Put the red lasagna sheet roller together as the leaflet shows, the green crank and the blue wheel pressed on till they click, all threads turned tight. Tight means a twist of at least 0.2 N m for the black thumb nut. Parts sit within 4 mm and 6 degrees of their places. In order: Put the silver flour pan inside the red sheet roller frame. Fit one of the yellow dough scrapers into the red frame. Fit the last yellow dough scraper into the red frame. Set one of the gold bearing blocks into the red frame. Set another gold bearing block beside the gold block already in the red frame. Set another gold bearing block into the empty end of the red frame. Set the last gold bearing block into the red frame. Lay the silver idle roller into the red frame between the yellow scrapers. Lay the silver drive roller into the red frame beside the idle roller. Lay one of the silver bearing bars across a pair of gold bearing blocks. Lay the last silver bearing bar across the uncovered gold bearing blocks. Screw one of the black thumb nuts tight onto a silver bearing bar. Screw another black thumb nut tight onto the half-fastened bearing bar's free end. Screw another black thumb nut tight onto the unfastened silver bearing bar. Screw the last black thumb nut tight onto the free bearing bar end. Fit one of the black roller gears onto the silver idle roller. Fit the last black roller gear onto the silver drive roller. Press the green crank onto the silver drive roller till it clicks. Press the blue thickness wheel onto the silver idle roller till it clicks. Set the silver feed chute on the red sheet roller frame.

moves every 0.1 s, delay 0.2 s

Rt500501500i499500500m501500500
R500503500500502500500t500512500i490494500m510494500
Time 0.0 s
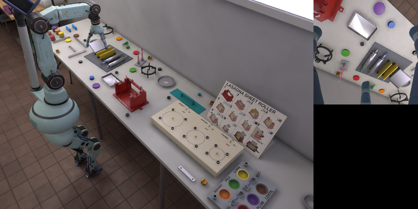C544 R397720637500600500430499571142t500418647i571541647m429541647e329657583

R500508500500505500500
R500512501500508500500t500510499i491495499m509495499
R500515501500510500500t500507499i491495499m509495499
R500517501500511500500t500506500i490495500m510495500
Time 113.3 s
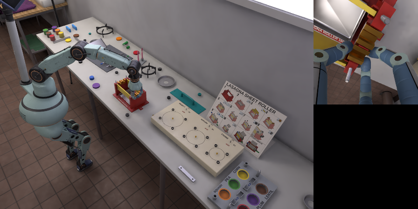C544 R461783569498600506563506422024t500466649i511506647m489506646e379703585

Rt500494500i503502500m497502500
Rt500492500
Rt500494500m497502500
Rt500497499i501501500m498501500
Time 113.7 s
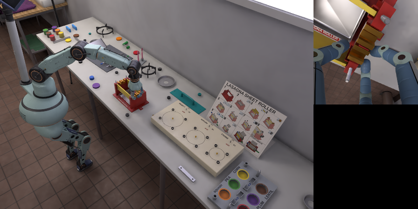C544 R461783569498600506563506422033t500461648i514508647m486508646e379703585

Rt500500499
Rt500502499
Ri501500500
hold
R500498500t500507499i515508499m486508500
R500484500t500503499i518510499m483510500
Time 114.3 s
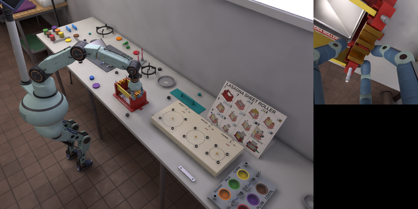C544 R461783569498600506563506422037t500458647i516509647m483509646e379703585

R500467502i515509500
R496458510t500499500
R492457520500499500500
R486467533
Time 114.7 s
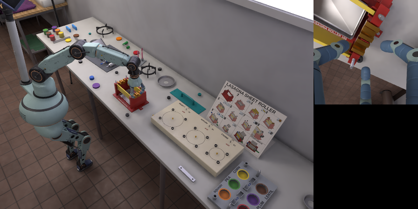C544 R461773569499600506563506422059t500461646i532518647m468518647e378701585

R482477543499499500500
R480486549
R480493550500499500500
R480497550500499500500
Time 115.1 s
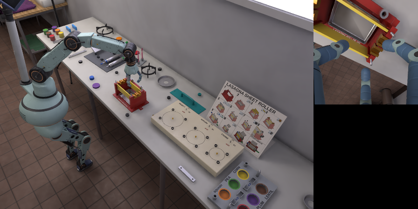C544 R455760585499600505564505423062t500461646i534519647m467519647e371690593

R479498551
R479499550500499500500
R480500550
R480500550500499500500
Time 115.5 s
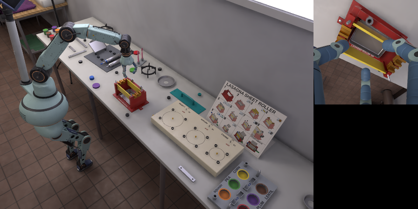C544 R446759608499600505565504424062t500461646i534519647m467519647e362681604

R479500550
R479500550500499500500
R480500551500499500500
R480500551500499500500
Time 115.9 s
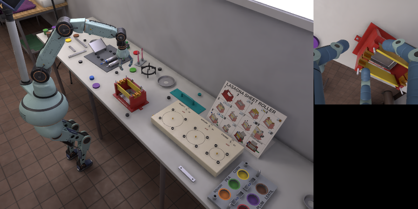C544 R437759630500600504566503425062t500461646i534519647m467519647e355677612

R480500550500499500500
R479500550500499500500
R479500551
R480500550500499500500
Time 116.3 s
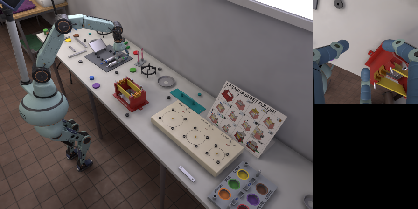C544 R428759652500600503567502426062t500461646i534519647m467519647e350676620

R480500551
R480500550500499500500
R479500550
R480501550500499500500
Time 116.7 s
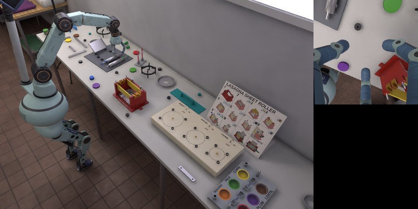C544 R420759675500600502568502426062t500461646i534519647m467519647e348677628

R480501550
R480505550500499500500
R480509549
R481517547500499500500
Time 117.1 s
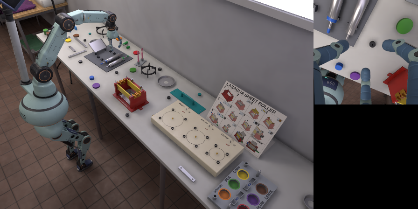C544 R411759697500600501569501427062t500461646i534519647m467519647e347682638

R483525543
R486537534500499500500
R490545523
R495548512500499500500
